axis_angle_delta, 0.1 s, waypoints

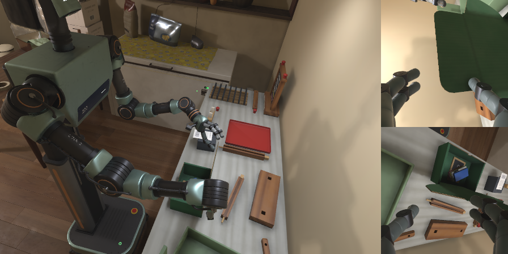R 634 -185 1092, -6 47 -88, -28 84 47, 80, tips 0 -49 146, 12 48 147, -12 48 147. L 624 82 1135, 73 -64 -25, -19 16 -97, 76, tips 0 47 145, 12 -46 147, -12 -46 147. Base. Camera 613 -658 1831, -11 75 -65, 97 21 8

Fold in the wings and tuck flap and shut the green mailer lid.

right position: 0.0 0.0 -0.1; rotation: -0.47 0.36 -0.80 0.6; gripper: 8.0; thumb: 0.0 0.0 0.0; index: 0.0 0.0 0.0; middle: 0.0 0.0 0.0
left position: 0.0 -0.1 -1.4; gripper: 8.0; thumb: 0.0 0.2 0.0; index: 0.0 -0.2 0.0; middle: 0.0 -0.2 0.0
base: 0.0 -0.1 0.0
